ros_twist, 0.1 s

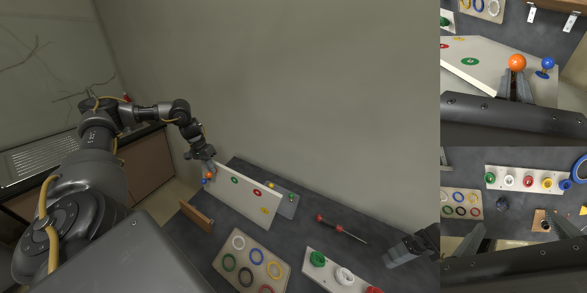R 440 -200 329, 0 0 -100, 36 -93 0, 110. L 452 383 219, 8 -43 -90, -6 90 -44, 11. Base. Head 40 36. Camera 117 56 695, 62 52 -59, 64 -77 0

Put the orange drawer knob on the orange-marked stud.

right_twist: {linear: {x: 0.000, y: 0.000, z: 0.000}, angular: {x: 0.00, y: 0.00, z: 0.00}}
right_gripper: {position: 0.110}
left_twist: {linear: {x: 0.011, y: 0.000, z: -0.001}, angular: {x: 0.00, y: 0.00, z: 0.00}}
left_gripper: {position: 0.000}
cmd_vel: {linear: {x: 0.000, y: 0.000}, angular: {z: 0.00}}
head: {pan: 0.00, tilt: 0.00}
